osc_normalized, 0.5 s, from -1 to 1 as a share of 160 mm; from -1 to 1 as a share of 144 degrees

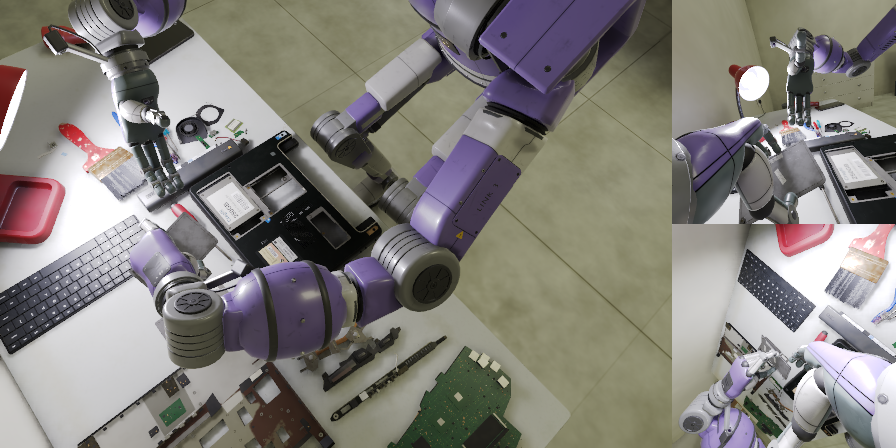R 552 -86 202, 3 100 0, 26 -1 -97, 96, tips 15 -26 115, 21 119 115, 4 120 116, -13 122 112. L 600 -11 93, -33 -33 -89, -23 94 -27, 40, tips 14 -11 114, 16 -86 114, 7 -44 64, -10 -42 57. Base. Camera 655 340 788, -35 -30 -89, -76 65 8

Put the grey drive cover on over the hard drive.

[0.004, 0.087, -0.016, -0.003, -0.001, -0.006, -1.00, 0.001, -0.018, -0.017, 0.000, 0.024, -0.010, 0.000, 0.012, -0.005, 0.000, 0.000, 0.000, -0.066, 0.028, 0.157, -0.091, 0.073, 0.069, 0.48, 0.000, 0.000, 0.000, 0.000, 0.000, 0.000, 0.000, 0.000, 0.000, 0.000, 0.000, 0.000, 0.000, 0.000, 0.000]
